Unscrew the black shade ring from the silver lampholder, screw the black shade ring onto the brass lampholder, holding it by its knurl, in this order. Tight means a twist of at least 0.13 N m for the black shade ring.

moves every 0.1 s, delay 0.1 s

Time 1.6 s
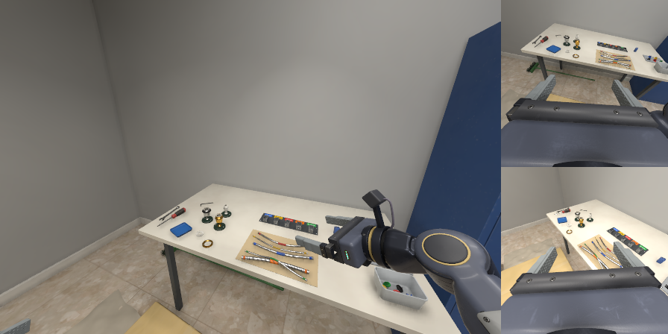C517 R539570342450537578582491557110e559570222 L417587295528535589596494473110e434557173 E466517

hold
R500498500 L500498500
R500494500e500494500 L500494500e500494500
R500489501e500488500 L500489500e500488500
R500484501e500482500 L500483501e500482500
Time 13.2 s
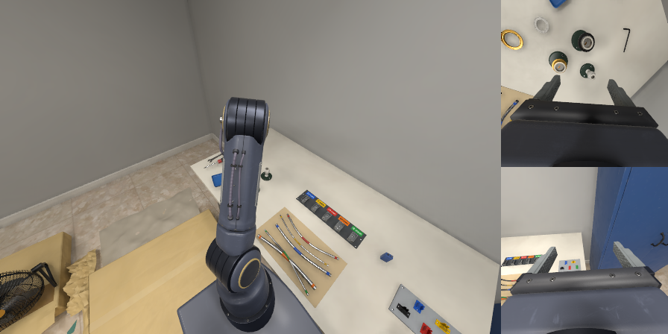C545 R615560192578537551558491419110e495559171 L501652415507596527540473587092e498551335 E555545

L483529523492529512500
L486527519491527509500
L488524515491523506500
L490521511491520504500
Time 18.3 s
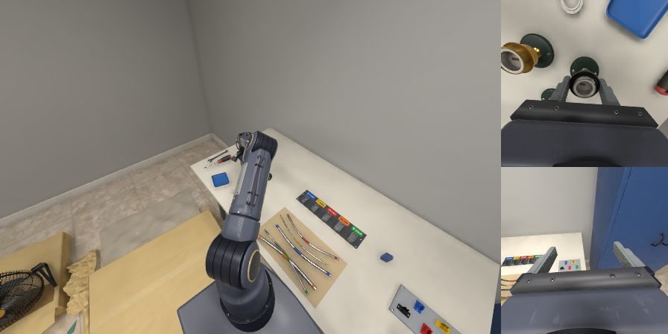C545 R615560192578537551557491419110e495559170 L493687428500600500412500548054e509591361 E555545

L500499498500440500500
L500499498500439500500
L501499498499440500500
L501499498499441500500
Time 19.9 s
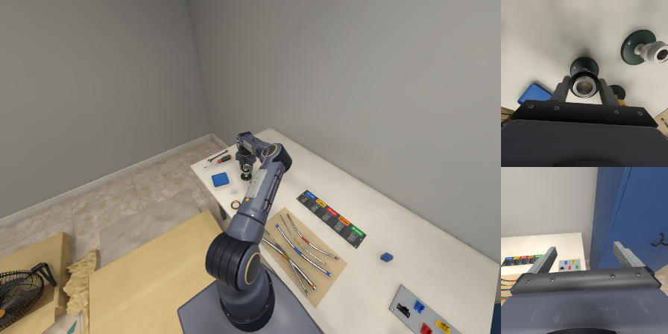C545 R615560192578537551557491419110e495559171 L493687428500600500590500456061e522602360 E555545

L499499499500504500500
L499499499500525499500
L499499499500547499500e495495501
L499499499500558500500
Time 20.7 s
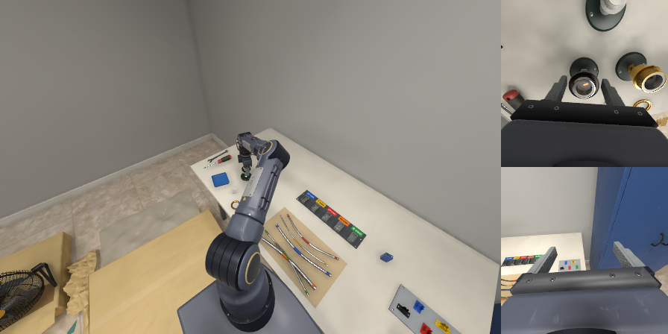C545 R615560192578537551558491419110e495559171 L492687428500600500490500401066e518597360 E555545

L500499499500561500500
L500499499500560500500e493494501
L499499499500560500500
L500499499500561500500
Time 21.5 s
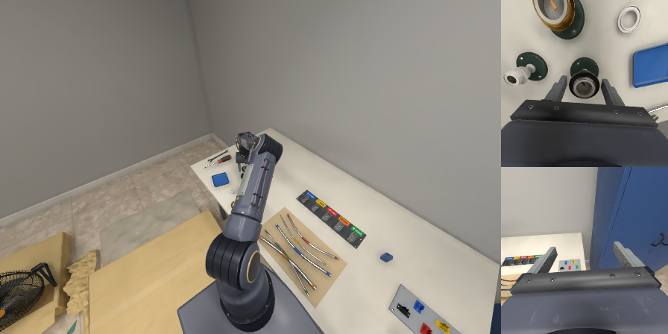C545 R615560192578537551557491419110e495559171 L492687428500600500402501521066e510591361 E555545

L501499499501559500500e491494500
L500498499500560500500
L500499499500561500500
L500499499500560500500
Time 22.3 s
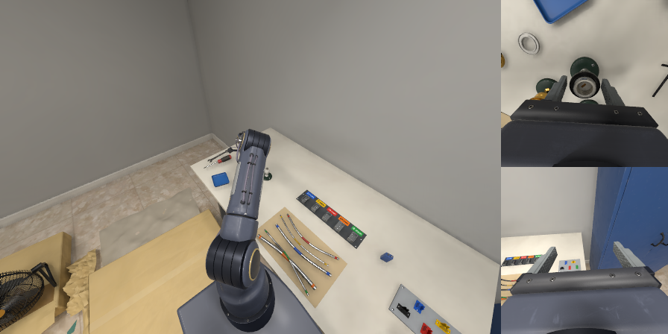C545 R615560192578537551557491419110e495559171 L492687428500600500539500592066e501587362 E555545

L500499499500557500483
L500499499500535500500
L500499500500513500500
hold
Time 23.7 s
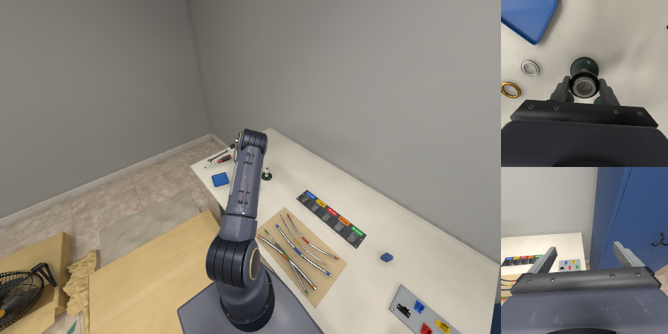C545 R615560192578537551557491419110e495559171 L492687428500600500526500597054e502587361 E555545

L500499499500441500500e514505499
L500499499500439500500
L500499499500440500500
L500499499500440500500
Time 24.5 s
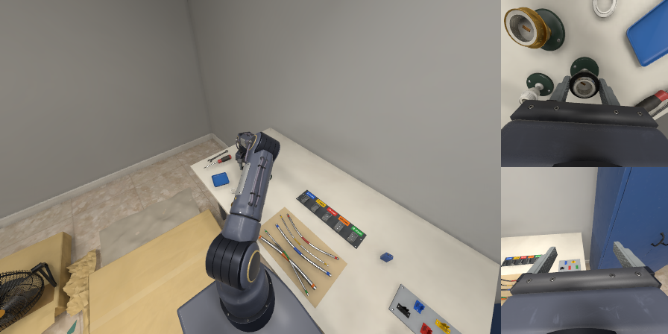C545 R615560192578537551557491419110e495559171 L492686428500600500401500517054e512592361 E555545

L500499499499440500500
L499499499500440500500
L499499499500440500500e510508499
L499499499500439500500
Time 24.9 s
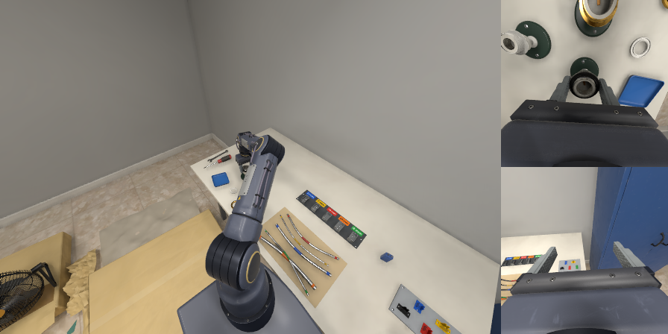C545 R615560192578537551557491419110e495559171 L493686428500600500432500427054e516595361 E555545

L499499499500440500500
L499499499500441500500
L499499499499440500500e508510499
L499499499499440500500
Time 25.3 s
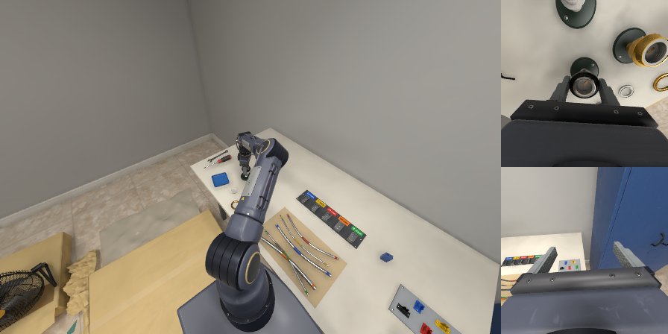C545 R615560192578537551557491419110e495559171 L493686428501600500513500401054e519598360 E555545

L499499498499440501500
L499499498499439501500
L499499498499444500512e505510500
L499499498500464500500
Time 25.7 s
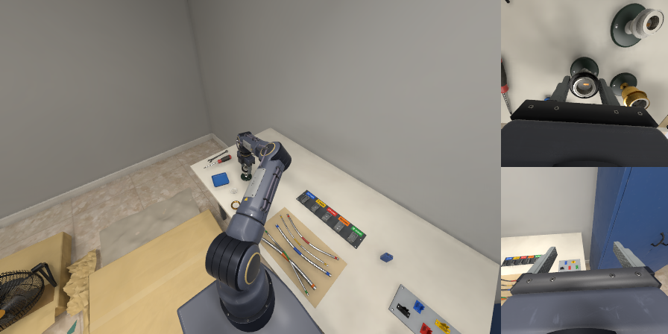C545 R615560192578537551557491419110e495559170 L492686428500600500578500438054e522601360 E555545

hold
L500499499
L500499499499504499500
L500499499500525500500
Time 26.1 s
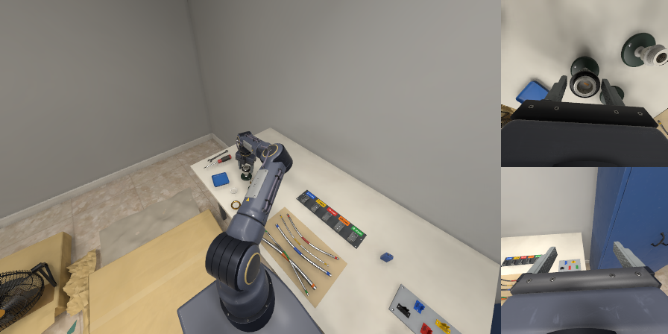C545 R615560192578537551558491419110e495559171 L492686428500600500589500454066e522602360 E555545

L500499499500547500500
L501499499500559500500
L500499499500560500500e494494502
L500499499500560500500
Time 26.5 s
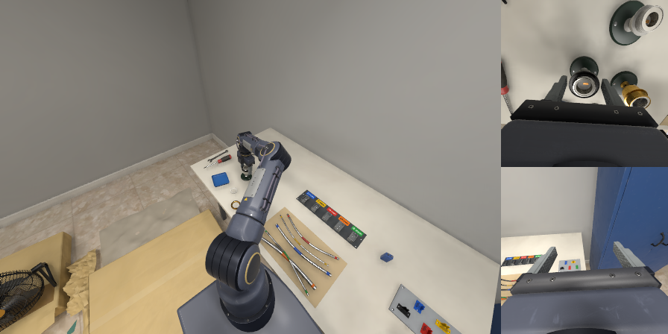C545 R615560192578537551558491419110e495559171 L492686428500600500543500410066e520599360 E555545

L500499499500561499500
L500498499500562499500e493493501
L500499499501561500500
L500499499501561500500
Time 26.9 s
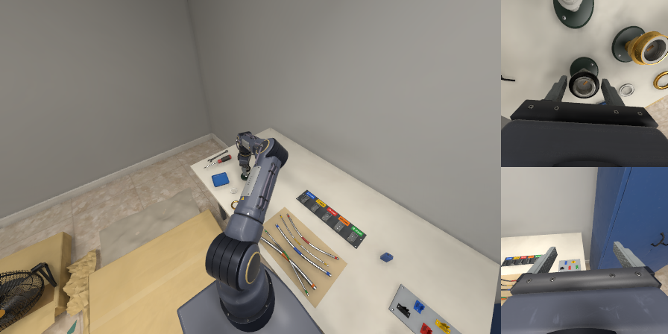C545 R615560192578537551557491419110e495559171 L493686428500600500447500415066e517596360 E555545

L499499499500560500500
L499499499500560500500e492495501
L500499499500560500500
L501499499500561500500
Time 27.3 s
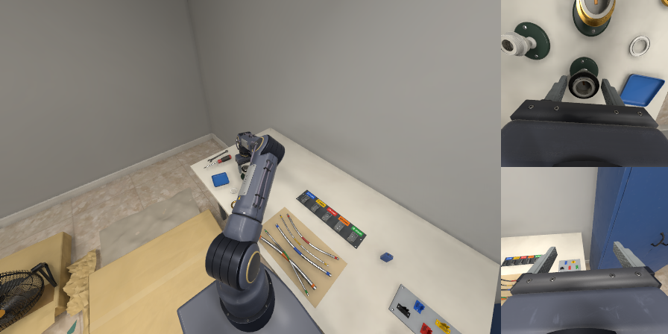C545 R615560192578537551558491419110e495559171 L492686428500600500403500476066e513592361 E555545

L500498499500561500500
L500498499500561500500e491494501
L500499499500560500500
L500499499501561500500
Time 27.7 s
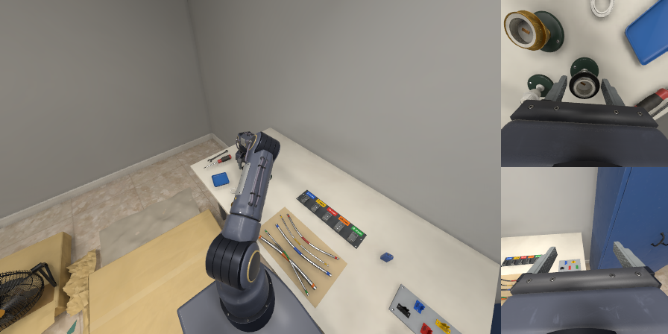C545 R615560192578537551557491419110e495559171 L493686428500600500428500569066e509590361 E555545

L500499499501560500500
L500499499500561500500e490496501
L499499499500560500500
L500499499500561500500
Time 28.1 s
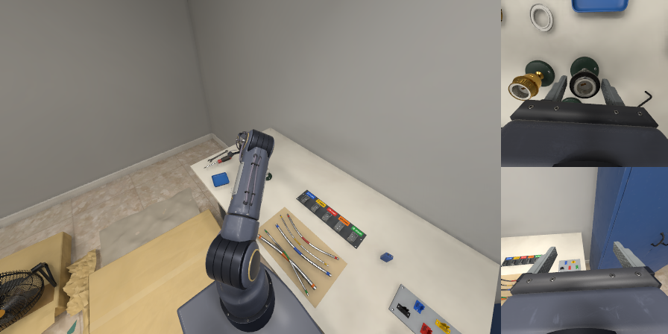C545 R615560192578537551558491419110e495559171 L492687428500600500507500600066e504588361 E555545

L500499499500561500500
L500498499500561500500e489497500
L500499499500556500483
L501499499500536499500
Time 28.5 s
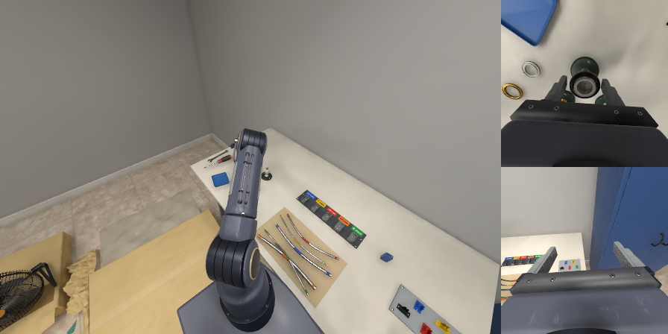C545 R615560192578537551558491419110e495559171 L493686427500600499581501558066e499586362 E555545

L500498500501513499500
hold
hold
hold
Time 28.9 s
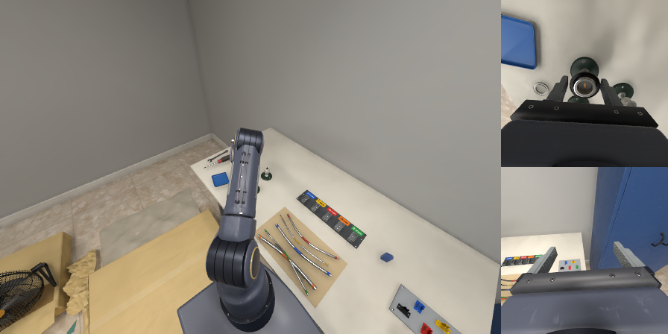C545 R615560192578537551558491419110e495559171 L493686428501600500587499548055e498585362 E555545

hold
L500499498500500500492
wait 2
L500499498499475500500
L500499498499451500500
L500499498500441501500e514503500
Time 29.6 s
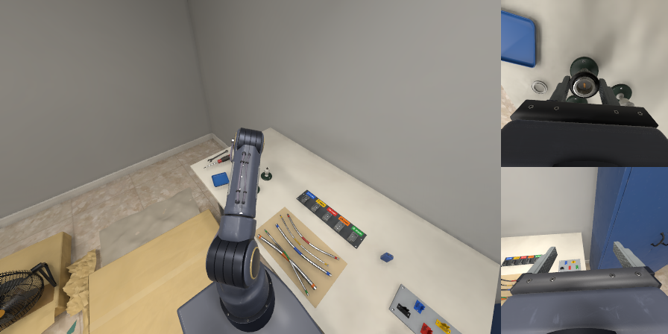C545 R615560192578537551557491419110e495559171 L493686428501600500566499576054e499586361 E555545

L500499498499440501500
L500499498499439500500e516506500
L500499498499439500500
L500499498499440500500
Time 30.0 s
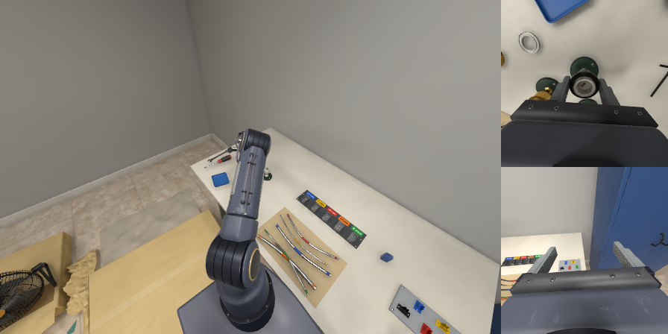C545 R615560192578537551557491419110e495559171 L492686428500600501483499599054e505588361 E555545

L500499498499440500500
L500499498499441500500
L500499498499440500500e512509500
L500499498499439499500
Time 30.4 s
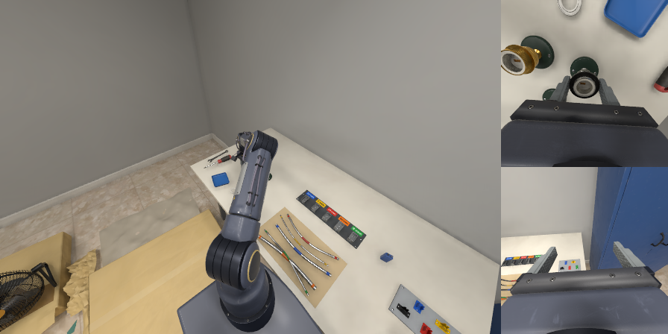C545 R615560192578537551557491419110e495559171 L492686428500600501419499559054e510590361 E555545

L500499498499439499500
L500499498499439499500
L500500498500439499500e509509501
L500500498500440499500
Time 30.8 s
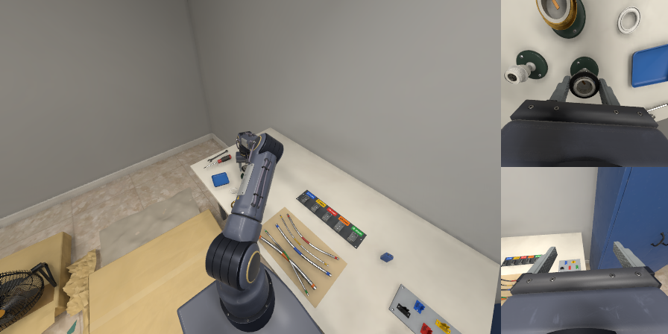C545 R615560192578537551558491419110e495559171 L492686428500600500404500474054e514593360 E555545

L500500498500441499500
L500500498500439499500
L500499498500439500500e508508500
L500499498500439500500
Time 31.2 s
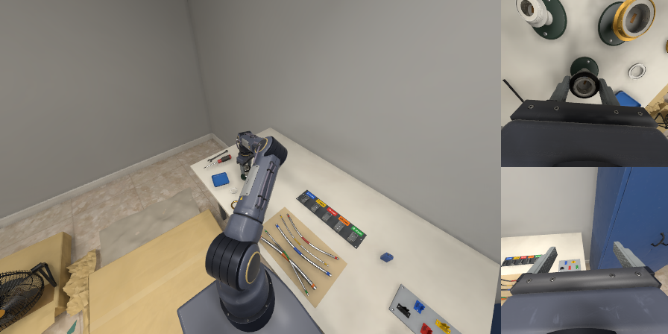C545 R615560192578537551557491419110e495559171 L493686428500600500459500409054e518596360 E555545

L499499498500440500500e508509499
L499500498500440500500
L499500498500439500500
L499500498500441500500
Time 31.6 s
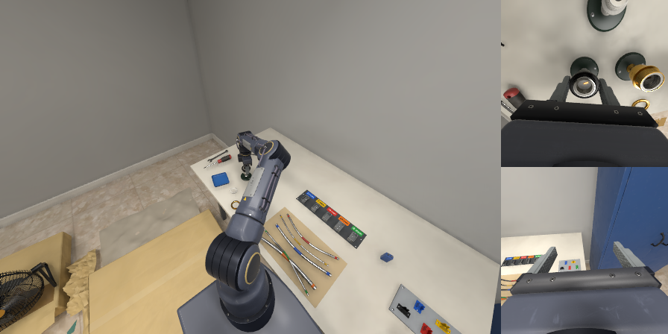C545 R615560192578537551557491419110e495559171 L492686428500600500544500410054e520599360 E555545

L499500498500443500512e507509499
L499500498500464500500
L500500498500486500500
hold
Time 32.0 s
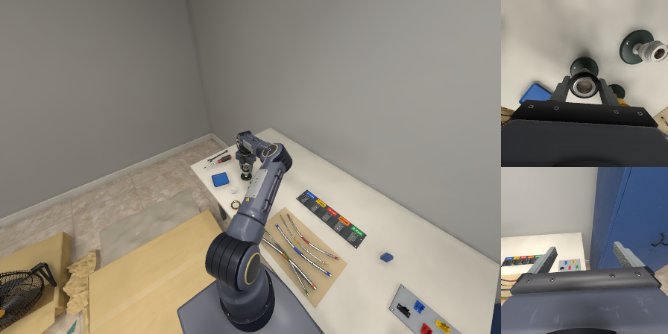C545 R615560192578537551557491419110e495559171 L492686427500600500589500455065e522601360 E555545

L500499499500504500500
L499499499500525500500
L499498500500547500500
L500498499500558500500
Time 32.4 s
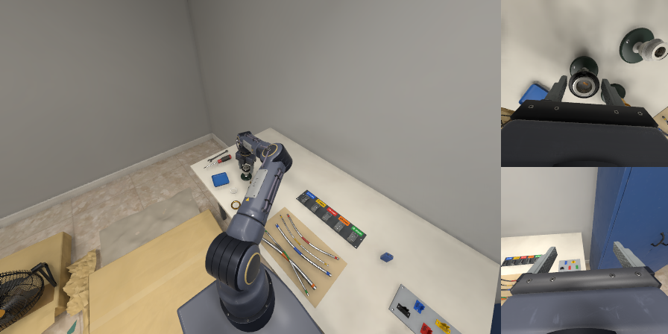C545 R615560192578537551558491419110e495559171 L492686427500600500576500435066e521600360 E555545

L500499499500559500500e496494500
L500499499501561500500
L500499499501561500500
L499499499500561500500e493494501
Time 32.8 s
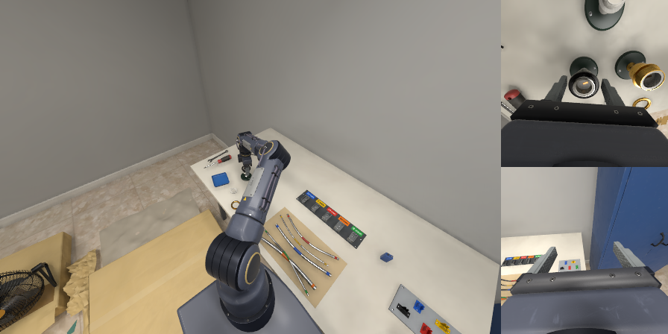C545 R615560192578537551557491419110e495559171 L493686428500600500499500400066e518597360 E555545

L499499499500560500500
L500498499500561500500
L500498499500561500500
L500499499500561500500e493495501
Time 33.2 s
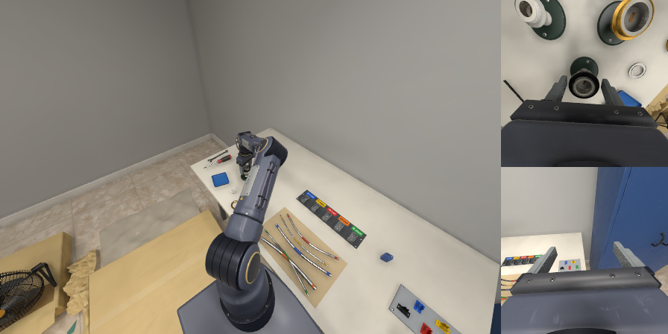C545 R615560192578537551558491419110e495559171 L492686428500600500415500447066e515593361 E555545

L500499499500560500500
L501499499500560500500
L500499499500560500500
L499499499500560500500
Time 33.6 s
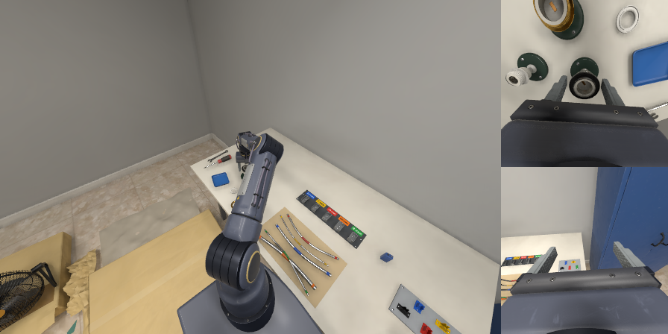C545 R615560192578537551558491419110e495559171 L493686428500600500402500522066e511591361 E555545

L500499499500560500500e491494500
L500498499501559500500
L500499499500560499500
L500499499500560500500e489496501
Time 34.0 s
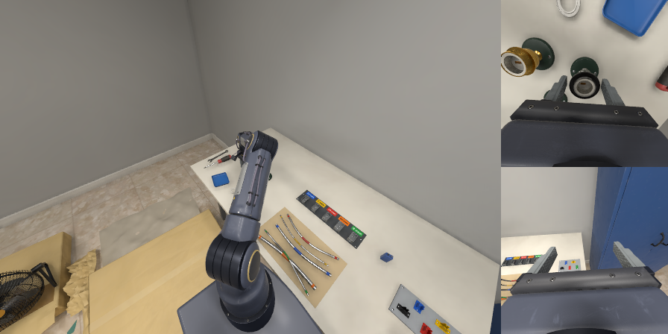C545 R615560192578537551558491419110e495559171 L493686427500600500455500589066e506588361 E555545

L500499499501560500500
L501499499501560500500
L499498499500561500500e488497501
L500499499500560500500
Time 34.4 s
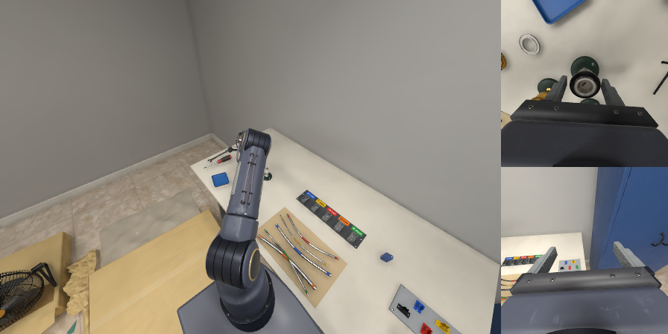C545 R615560192578537551558491419110e495559171 L492686428500600500541500591066e501586361 E555545

L500499499500556500483
L500499499500535500500
hold
hold
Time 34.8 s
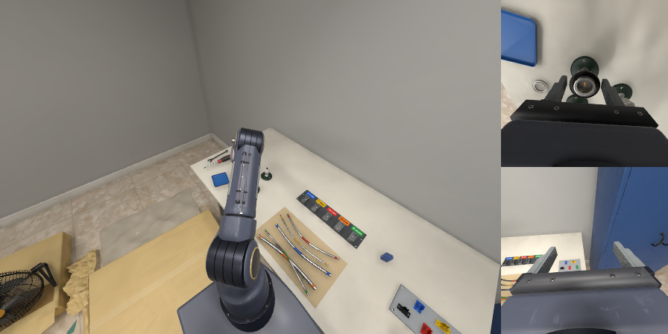C545 R615560192578537551558491419110e495559171 L492686427500600500588500548062e498585362 E555545

hold
hold
L500498499500500500492
hold
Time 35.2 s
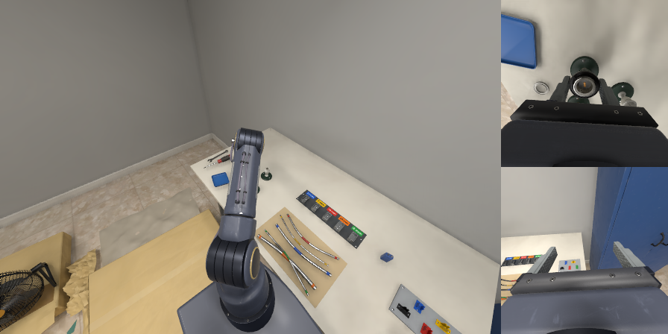C545 R615560192578537551557491419110e495559171 L493686427500600500588500548054e498585361 E555545

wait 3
L499498499
hold
hold
L499498499500475500500
L499498499500451500500e513502499
L499498499500439500500
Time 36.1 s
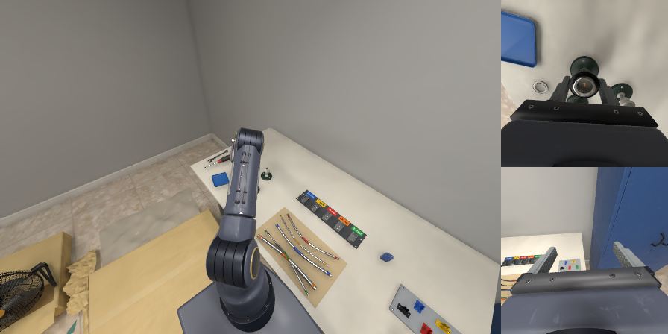C545 R615560192578537551557491419110e495559171 L493686427501600500566500575054e500586361 E555545

L499498499500439501500
L499498498500439501500
L499498498500441500500
L499498498499441500500e513506499
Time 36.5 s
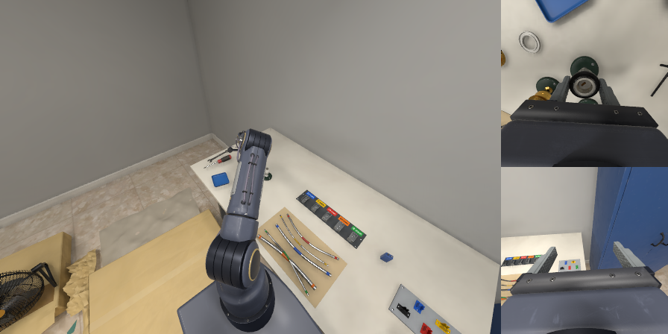C545 R615560192578537551557491419110e495559170 L493686428501600500484500599054e505587361 E555545

L499498498499439500500
L499498498499440500500
L499498497499440500500
L499498497499439500500e512507499
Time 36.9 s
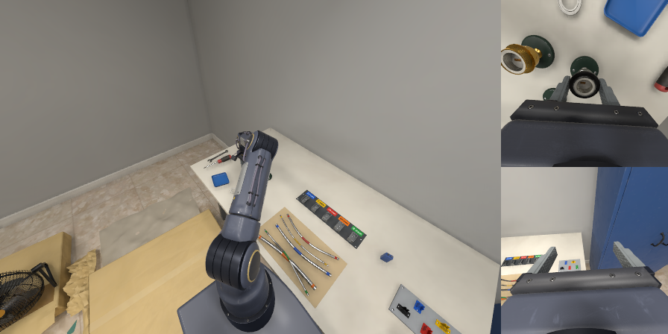C545 R615560192578537551557491419110e495559170 L493686428500600501413500549054e510590361 E555545

L499498497499440500500
L499498497499439500500
L499498497499440500500
L499498497499439500500e509508499
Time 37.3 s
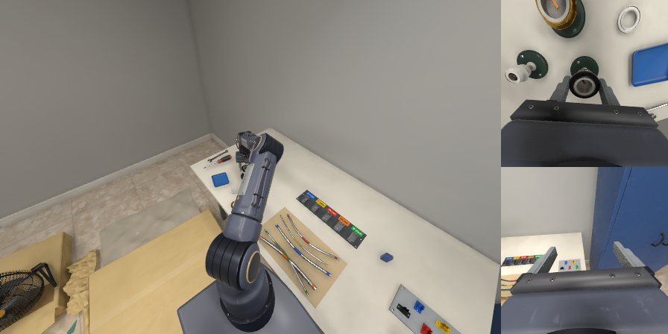C545 R615560192578537551557491419110e495559170 L492686428500600500406500465054e514593360 E555545

L500498497500439500500
L500498497500440500500
L500498497499440500500e509509499
L500498497500441500500
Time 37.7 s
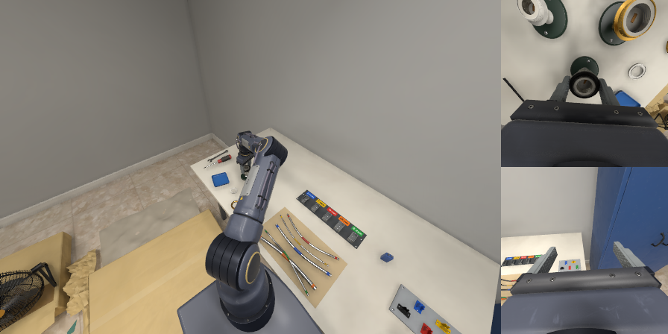C545 R615560192578537551557491419110e495559170 L492685428500600500459500409054e518596360 E555545

L500498498500441500500
L500498498499439500500
L500498498500440500500e508509499
L500498498500439500500
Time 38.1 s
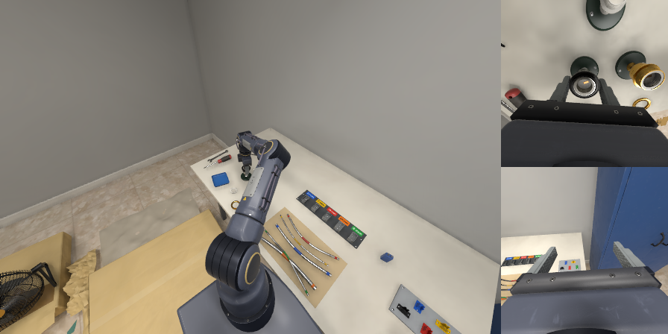C545 R615560192578537551558491419110e495559171 L492685428500600500543500410054e521599360 E555545

L500498498499443500512
L500498498499465500500
L500498498500487500500
hold
